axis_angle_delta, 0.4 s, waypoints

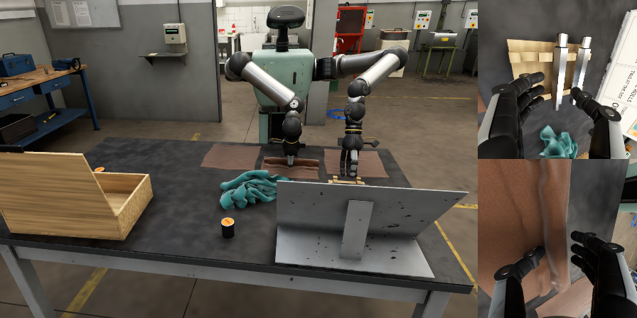R 465 30 32, -49 6 -87, -86 10 49, 41, tips 0 -29 145, 23 30 146, 0 30 146, -23 30 147. L 665 235 79, 44 -5 -89, 89 -9 45, 42, tips 0 31 145, 23 -29 147, 0 -29 147, -23 -29 146. Base. Camera 1679 -106 666, -88 -7 -46, -6 100 -3

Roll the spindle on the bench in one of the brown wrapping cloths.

right position: -0.1 0.0 0.5; rotation: -0.09 -1.00 -0.03 15.4; gripper: 4.5; thumb: 0.0 -0.4 0.1; index: 0.0 0.2 0.1; middle: 0.0 0.0 0.0; ring: 0.0 0.0 0.0
left position: 0.0 0.0 0.0; rotation: 0.72 0.69 0.11 0.3; gripper: 4.2; thumb: 0.0 0.0 0.0; index: 0.0 0.0 0.0; middle: 0.0 0.0 0.0; ring: 0.0 0.0 0.0
base: 0.0 -0.1 0.0
